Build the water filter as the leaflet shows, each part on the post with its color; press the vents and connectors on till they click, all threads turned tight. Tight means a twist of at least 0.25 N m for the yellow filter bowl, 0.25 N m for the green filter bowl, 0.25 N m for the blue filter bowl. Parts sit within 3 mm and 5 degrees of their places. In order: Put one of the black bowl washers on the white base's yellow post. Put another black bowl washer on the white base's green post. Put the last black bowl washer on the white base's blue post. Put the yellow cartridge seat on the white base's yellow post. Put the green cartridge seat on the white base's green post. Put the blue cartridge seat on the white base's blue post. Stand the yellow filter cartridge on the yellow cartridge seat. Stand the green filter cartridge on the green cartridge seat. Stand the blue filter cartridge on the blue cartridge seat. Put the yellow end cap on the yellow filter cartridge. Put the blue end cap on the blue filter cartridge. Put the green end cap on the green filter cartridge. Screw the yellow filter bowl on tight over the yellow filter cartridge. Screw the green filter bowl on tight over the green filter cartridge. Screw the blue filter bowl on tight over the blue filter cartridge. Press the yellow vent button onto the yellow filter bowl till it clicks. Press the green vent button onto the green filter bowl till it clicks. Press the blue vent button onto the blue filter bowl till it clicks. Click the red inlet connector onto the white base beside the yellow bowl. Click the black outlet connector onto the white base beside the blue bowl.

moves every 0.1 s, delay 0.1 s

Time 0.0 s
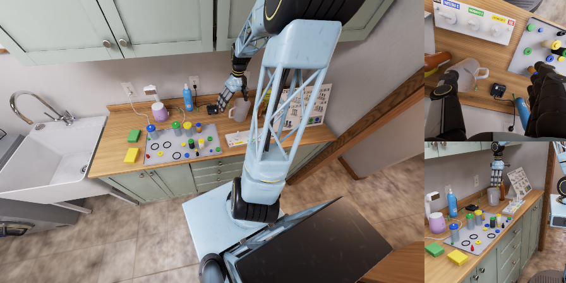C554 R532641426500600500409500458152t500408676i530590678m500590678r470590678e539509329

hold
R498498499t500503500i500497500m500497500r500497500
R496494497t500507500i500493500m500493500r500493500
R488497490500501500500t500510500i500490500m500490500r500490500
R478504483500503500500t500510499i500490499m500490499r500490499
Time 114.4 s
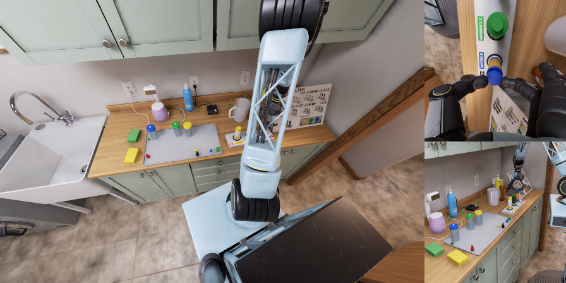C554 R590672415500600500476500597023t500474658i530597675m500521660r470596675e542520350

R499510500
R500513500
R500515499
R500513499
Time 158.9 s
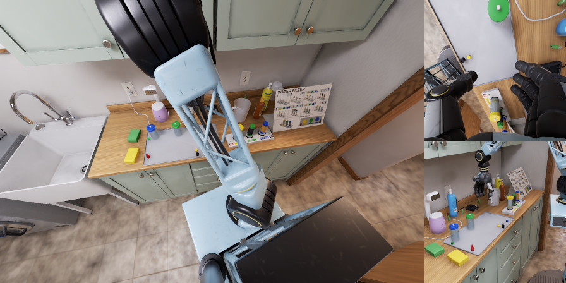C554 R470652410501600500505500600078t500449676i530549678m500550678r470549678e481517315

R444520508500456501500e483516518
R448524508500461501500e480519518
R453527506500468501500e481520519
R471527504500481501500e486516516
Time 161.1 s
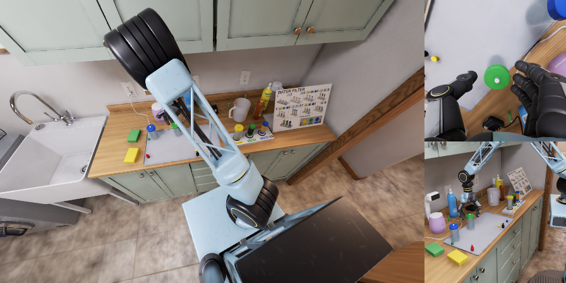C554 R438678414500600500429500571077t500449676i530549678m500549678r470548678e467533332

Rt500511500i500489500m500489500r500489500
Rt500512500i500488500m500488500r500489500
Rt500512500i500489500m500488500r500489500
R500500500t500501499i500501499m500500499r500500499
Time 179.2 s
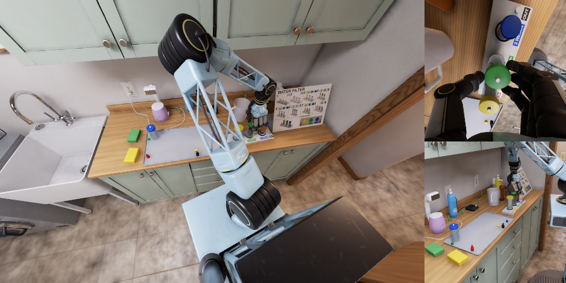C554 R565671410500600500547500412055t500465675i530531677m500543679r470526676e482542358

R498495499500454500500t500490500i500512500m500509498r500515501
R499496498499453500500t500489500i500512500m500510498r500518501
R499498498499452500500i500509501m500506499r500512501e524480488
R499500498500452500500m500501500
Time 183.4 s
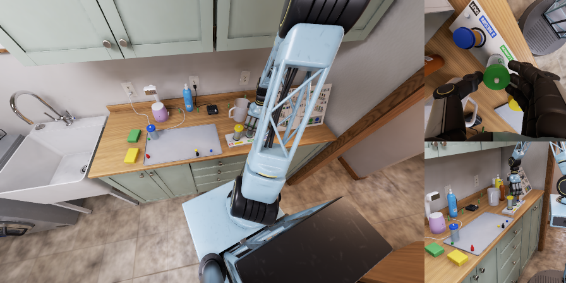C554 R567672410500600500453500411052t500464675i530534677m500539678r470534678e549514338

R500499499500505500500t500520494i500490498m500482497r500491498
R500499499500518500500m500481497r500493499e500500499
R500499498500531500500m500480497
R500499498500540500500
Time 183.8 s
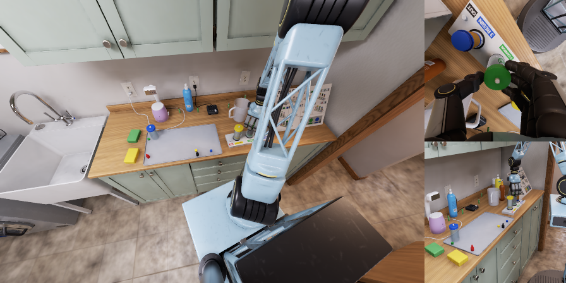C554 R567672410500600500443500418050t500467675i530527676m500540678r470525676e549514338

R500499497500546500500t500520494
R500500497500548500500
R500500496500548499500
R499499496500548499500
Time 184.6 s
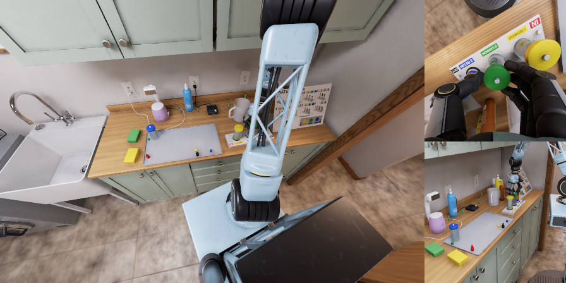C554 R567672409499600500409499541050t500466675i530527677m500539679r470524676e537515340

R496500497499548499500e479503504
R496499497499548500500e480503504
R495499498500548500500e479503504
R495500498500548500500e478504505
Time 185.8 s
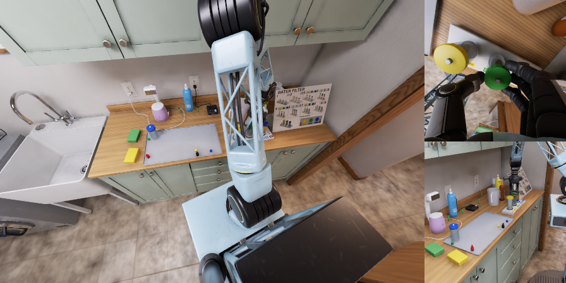C554 R565672408500600500586500551050t500468675i530528677m500541679r470525676e509522348

R497499504500549500500r500498499
R498499504500548500500
R499500503501548500500
R499500503501547500500e473520510
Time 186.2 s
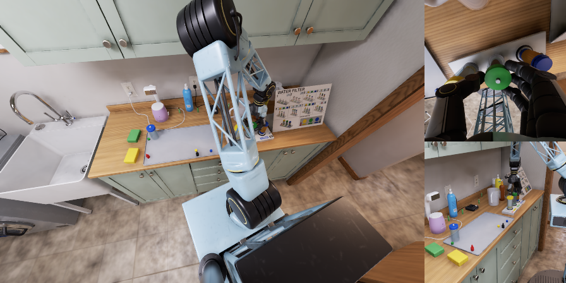C554 R565672409500600500598500480050t500468675i530528677m500541679r470525676e498529352

R499499503500541500500t500513496m500480496
R500499502500533500500i500495499
R500499501501519500500
R499499501
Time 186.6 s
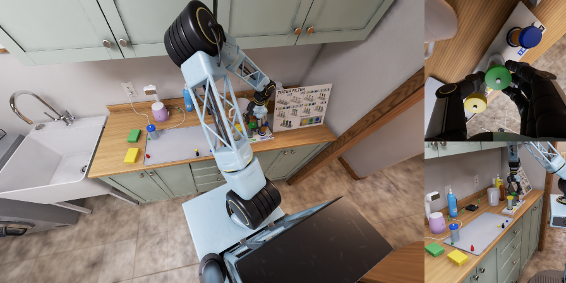C554 R565672410500600500569500428050t500468675i530527677m500541679r470526676e488536355

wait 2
Rt500509497i500497499m500486497
Rt500503500i500499500m500496500r500499500
Rt500499500i500501500m500501500r500501500
hold
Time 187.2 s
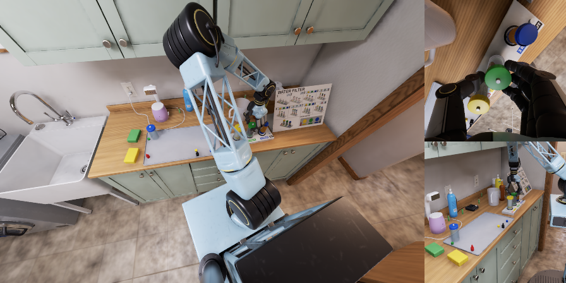C554 R565672410500600500566500425052t500467676i530527677m500542679r470527676e487537356

Rt500499500i500501500r500501500
Rt500499500i500501500m500500499
Rt500496500i500503500m500502500r500503500
Rt500492500i500511500m500506499r500510500
Rt500489500i500517500m500509499r500517501
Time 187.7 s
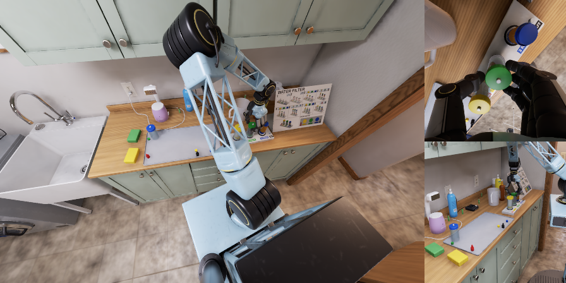C554 R565672410500600500565500424056t500466676i530529678m500545679r470529677e487537355

Rt500487500i500519500m500510499r500516501
Rt500488500i500513500m500508499r500512501
Ri500506500m500504500
Ri500501500m500501500
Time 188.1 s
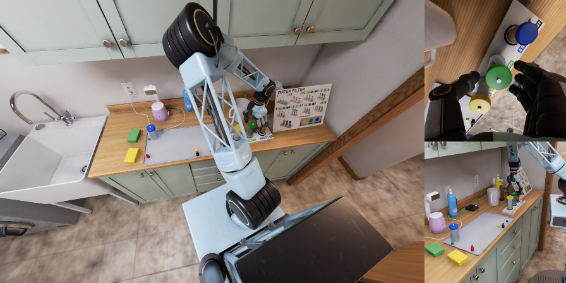C554 R565672410500600500565500424078t500453676i530548678m500554678r470546678e487536355

Rm500498500
Rm500497500
Rm500496500
R500499500
Rm500497500
R499496500m500497500
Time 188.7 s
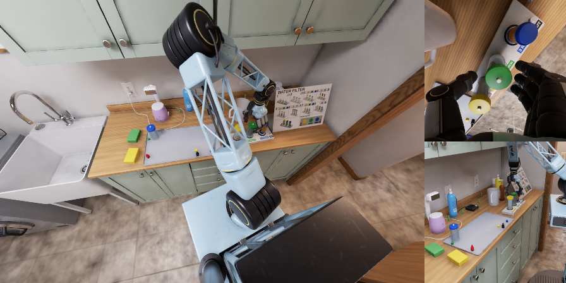C554 R565672410500600500565500424081t500449676i530550678m500553678r470549678e487536355

R497486500500499500500
R491475499500497500500
R473470498499491500500
R455471499499485500500e481482460
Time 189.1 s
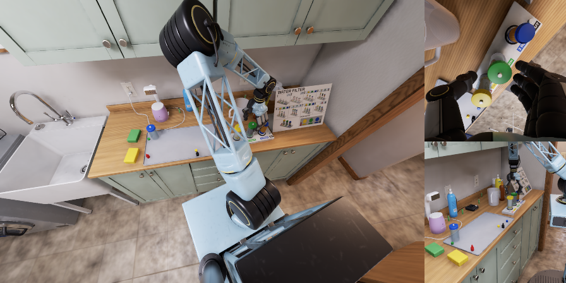C554 R563666410500600501566500425078t500449676i530550678m500550678r470549678e486533351

R442478499500481500500e479484457
R436486498500478500500e481486458
R434492498500476500500e485488461
R433496499499475501500
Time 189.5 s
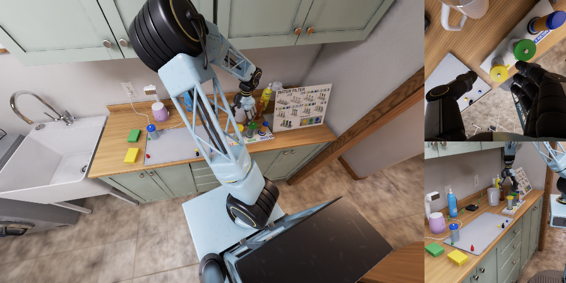C554 R540656409501600501584500446078t500449676i530550678m500550678r470549678e478526332

R433498499499473501500
R434500500500472501500
R434501499500471501500
R434502499500470501500e492499483
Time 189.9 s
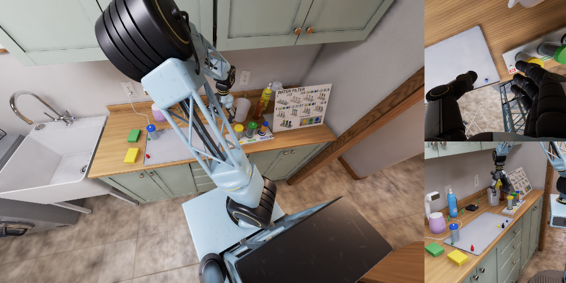C554 R511655408500600500599500484078t500449676i530550678m500550678r470549678e474522318

R434502500500470501500
R434503500500470500500
R434503500500470500500
R434504500499470501500
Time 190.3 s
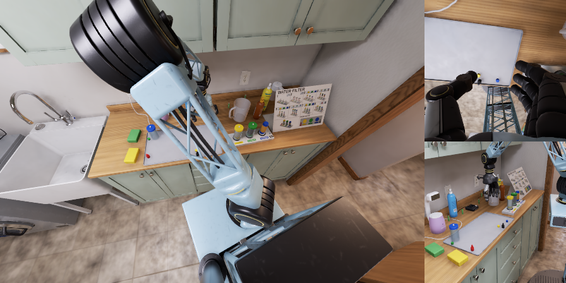C554 R482656407501600500596499530078t500449676i530550678m500550678r470549678e470522312

R434505500499470501500
R434505500500471501500e486510500
R435505500500472501500e483512500
R435506500500473501500e483514503
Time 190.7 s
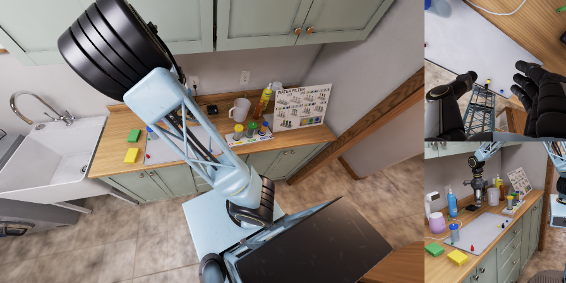C554 R452658407501600500572499569078t500449676i530550678m500550678r470549678e464526311

R435507501500474501500e483515505
R434507500500475501500e482517506
R434508500500477501500e480520507
R437510500500479501500e479523508
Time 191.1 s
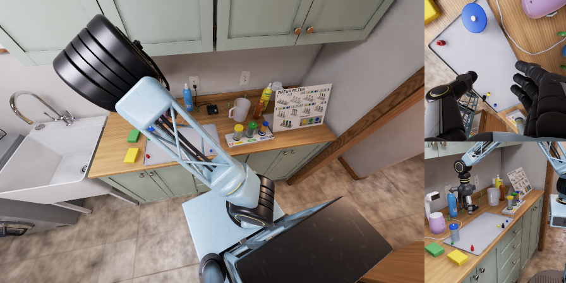C554 R423661406501600500539499592078t500449676i530550678m500550678r470549678e456533312

R444512500500483501500e480523509
R454513501500488501500e483521509
R473515501500493502500e488516507
R489515501e493510505
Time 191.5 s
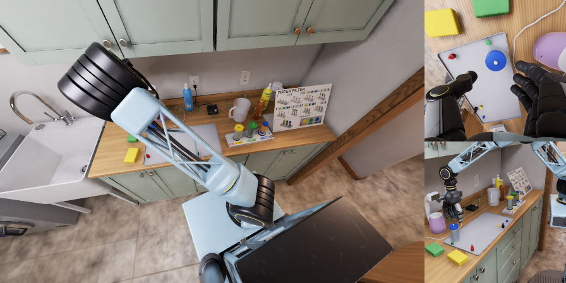C554 R398665406501600500513500599078t500449676i530550678m500550678r470549678e447543316

R499508501
R501502501
hold
hold
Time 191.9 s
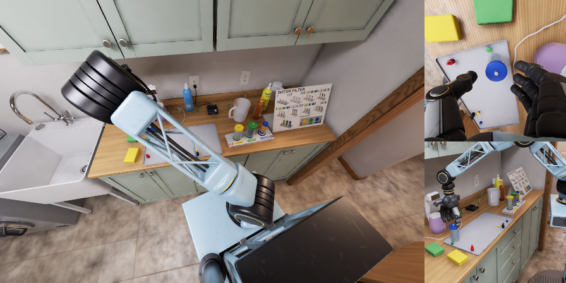C554 R395669406500600500511500599078t500449676i530550678m500550678r470549678e445546317

R502510500
R503520499
R502521500
R500515500
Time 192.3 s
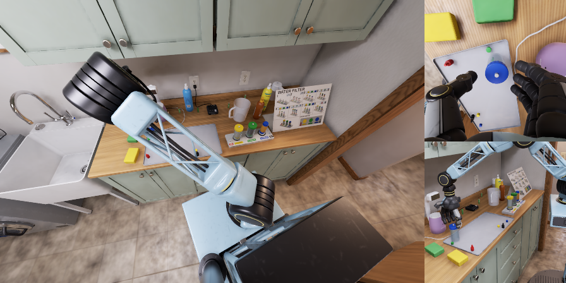C554 R396674406500600500511500599078t500449676i530550678m500550678r470549678e444547317

R500507500500500500500
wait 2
Rt500502500i500498500m500498500r500498500
Rt500505500i500495500m500495500r500495500
R500500500t500509500i500491500m500492500r500491500
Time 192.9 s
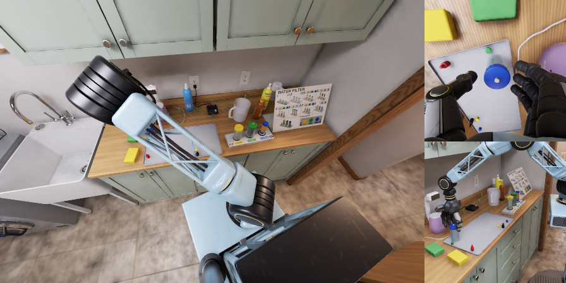C554 R396678406500600500511500599078t500449676i530549678m500550678r470549678e443549319

Rt500511500i500489500m500489500r500489500
Rt500512500i500488500m500488500r500488500
Rt500512500i500488500m500488500r500489500
Rt500501500i500501500m500501500r500501500
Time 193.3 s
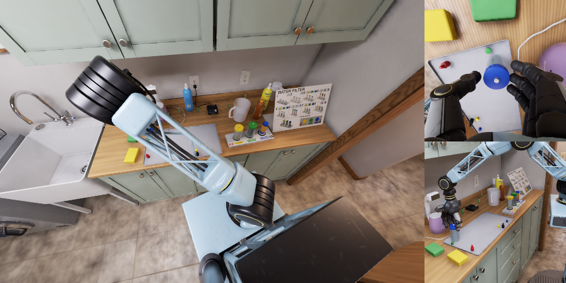C554 R396678406500600500511500599057t500459676i530538678m500539678r470538678e443549319

Rt500505498i500501499m500498499r500500499
Rt500513496i500498499m500493498r500497499
Rt500518495i500492498m500489497r500492498
R501499500
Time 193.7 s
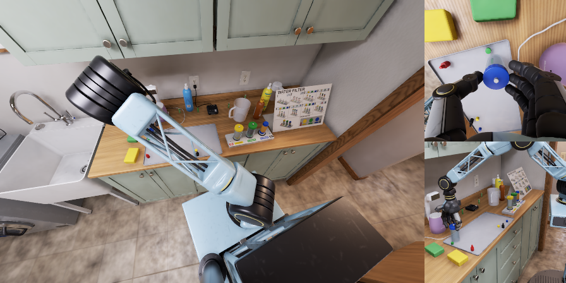C554 R396678406500600500511500599052t500464675i530535677m500539678r470534677e443549318

R503493500t500518495i500491498m500480496r500491498
R509486500500498500500t500516496i500493499m500477496r500492499
R525481501500493500500t500516496m500475496r500492499
R542478502500488500500t500517495m500476495
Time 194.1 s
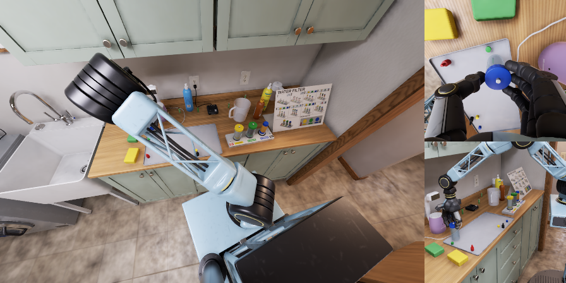C554 R398675406500600500510500599050t500468674i530527676m500541678r470527676e445547318

R555476503500484500500t500518495m500477495r500495499e533467500
R561477502500481499500t500517495i500497500m500478495r500496499e536467500
R562478501499479499500t500516496i500498500r500497499e540468502
R562479502499477499500t500515496m500479496e542470503
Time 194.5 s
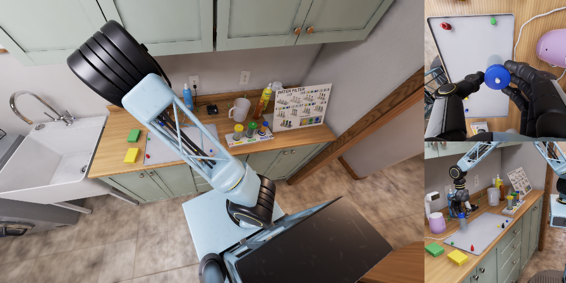C554 R419666407499600501487499599050t500467675i530526676m500540679r470526677e459533318

R564479503499475499500t500514497e543472503
R564480503500474499500m500480496r500498500e543475502
R563481503500473499500t500514497i500499500e543477500
R563481502499473499500t500513497m500481496e542480500
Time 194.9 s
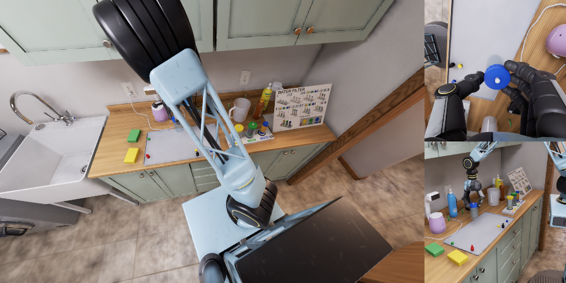C554 R447657408499600501451499587050t500467675i530526677m500540679r470526677e478520319

R564482502499472499500e541482499
R564483503499471499500t500512497m500482497r500499500e540484497
R564483503500471499500i500500499r500499499e538486497
R564484503500470499500t500511497m500482496e536488496
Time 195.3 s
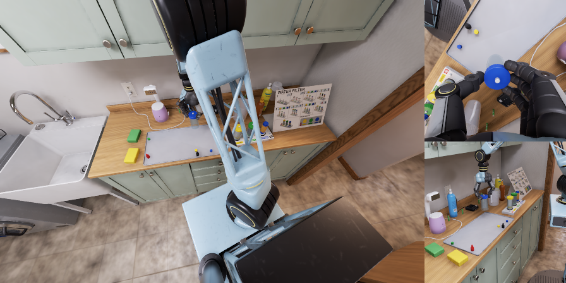C554 R475649409499600500419499559050t500467675i530527677m500540679r470526677e497512319

R564485502499470499500e533490496
R564487502499471499500e530493496
R564488503500471499500t500512497i500499500e526494496
R563489503500472499500t500513497m500481496
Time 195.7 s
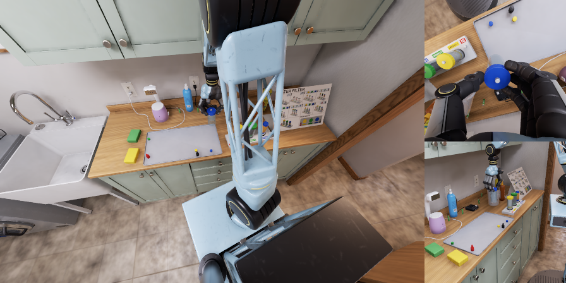C554 R503643411499600500402499518050t500467675i530527676m500540679r470526677e513507317

R562490503500473499500
R562491503500473499500
R563492502499473499500t500512497
R564493503499474499500
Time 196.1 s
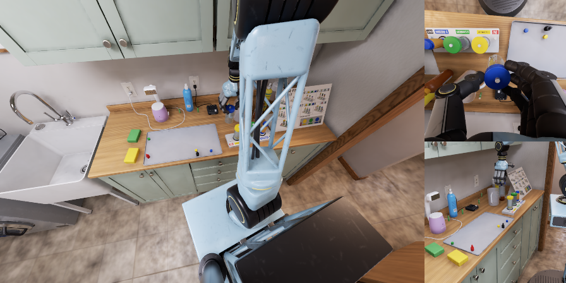C554 R531638412499600500403499475050t500467675i530527676m500540679r470526677e523505316

R565495503500475499500
R566496502500476499500
R566498502500478499500
R564500503500480500500e514506518
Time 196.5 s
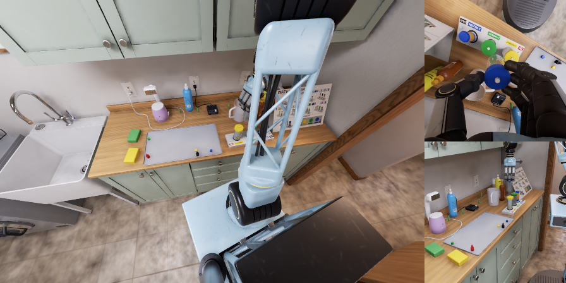C554 R559636414500600500420500441050t500467675i530527676m500540679r470526677e531506320

R548501502500485500500
R526502501500492499500
R513502500500496499500
R511502500500497499500
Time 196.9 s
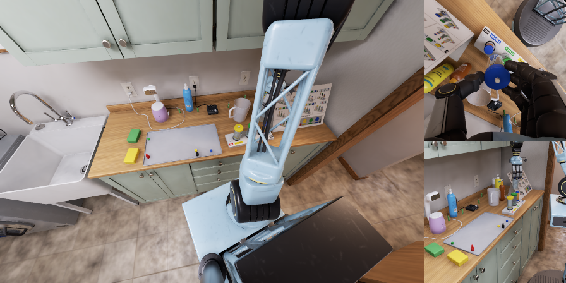C554 R580637415499600500435499424050t500467675i530527676m500540679r470526677e536508326

R512503501501497499500
R512502501501497499500
R512502500500497500500e511501502
R512503501500497500500e518501500
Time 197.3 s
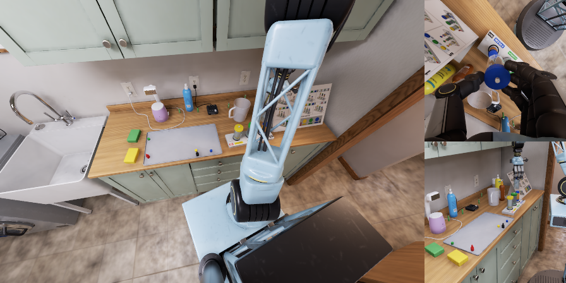C554 R585638415500600500439500421050t500467675i530527676m500540679r470526677e538509328

R512508500500498500500e519502501
R508513500e515503504
R503511500500499500500e509502504
R501505500
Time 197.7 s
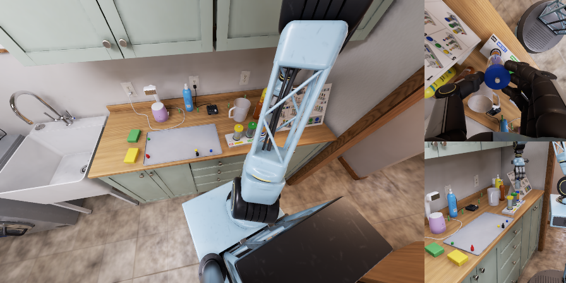C554 R590641415500600500441500419050t500467675i530527676m500540679r470526677e545510330

hold
hold
R500504500
R500508500499500501500
